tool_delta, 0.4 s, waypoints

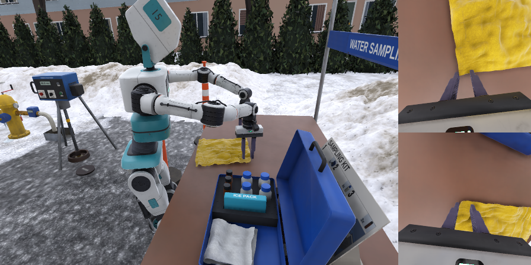R 223 628 1053, 0 100 0, -100 0 -1, 34. L 248 627 1315, 0 100 -1, -100 0 5, 34. Base. Camera 667, -2 42 91, 100 5 0

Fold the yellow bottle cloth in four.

R501507524500499499500 L505507525500499500500
